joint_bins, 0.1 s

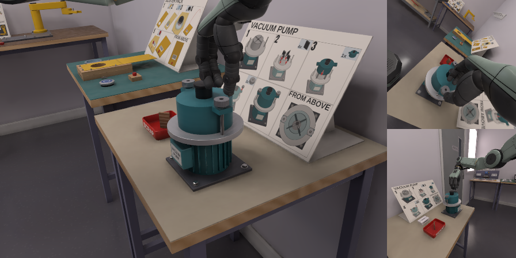R joints 30 52 47 36 -113 -106, 664 -223 222, 0 0 -100, 7 100 0, 34, tips 19 30 149, 31 83 150, 8 83 150, -13 48 79. Torso joints 737. Base. Camera 344 -696 405, 43 79 -44, 86 -50 -6

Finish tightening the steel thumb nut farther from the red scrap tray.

128 127 127 128 130 127 76 128 128 128 128 128 128 128 128 128 128 128 128 128 128 128 128
